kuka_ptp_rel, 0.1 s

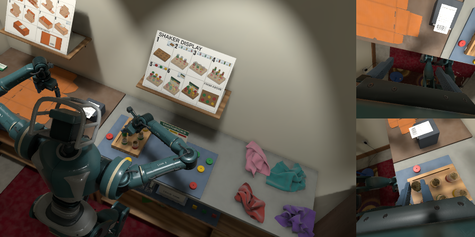R joints 98 49 -98 119 -74 49 -20, 403 -48 182, 5 61 -79, 100 -9 0, 25. L joints 115 79 -83 117 -70 115 -137, 332 361 302, 0 0 -100, 0 -100 0, 110. Torso joints 328. Base. Camera -507 -572 1566, 62 16 -77, 39 -91 12

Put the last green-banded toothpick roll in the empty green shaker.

R: PTP_REL {A1 -0.71, A2 -0.07, A3 -0.83, A4 -0.02, A5 -0.92, A6 -0.99, A7 -0.18}
R: GRIP(19.2)
L: PTP_REL {A1 -0.03, A2 0.04, A3 -0.01, A4 0.08, A5 -0.02, A6 -0.05, A7 0.02}
